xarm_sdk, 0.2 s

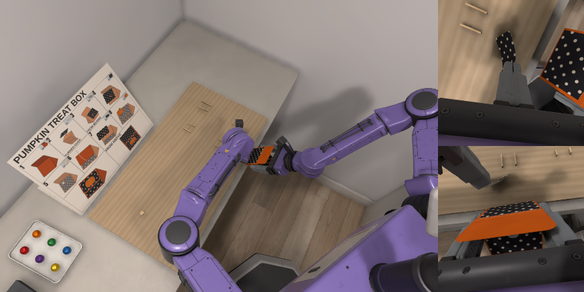R 491 -130 71, 67 32 -67, 48 -88 5, 77. L 543 -55 64, 15 -19 -97, -78 -63 0, 0. Base. Camera 219 327 1074, 34 -32 -88, -56 -83 8
right.set_servo_cartesian([491.2, -130.2, 70.6, 175.6, -47.9, 31.9])
right.set_gripper_position(697)
left.set_servo_cartesian([543.0, -54.7, 63.6, -180.0, -13.9, -51.2])
left.set_gripper_position(0)
base.move(0.0, 0.0, 0.0)

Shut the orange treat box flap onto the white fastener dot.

right.set_servo_cartesian([491.0, -129.9, 70.6, 175.5, -47.9, 31.9])
right.set_gripper_position(642)
left.set_servo_cartesian([543.1, -54.8, 96.4, -180.0, -14.0, -51.2])
